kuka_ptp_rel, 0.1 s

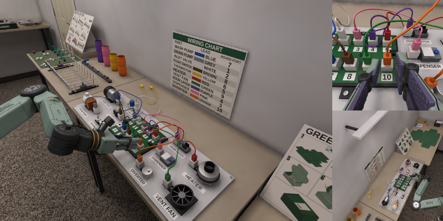R joints -44 89 84 140 145 97 -91, 714 -142 938, 85 -2 -52, -1 -100 3, 26. Torso joints 621. Base. Camera 449 -620 1450, 56 61 -57, 75 -66 3

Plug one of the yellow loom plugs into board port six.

PTP_REL {A1 0.54, A2 5.11, A3 -3.46, A4 -2.17, A5 -8.09, A6 -0.35, A7 1.65}
GRIP(30.2)
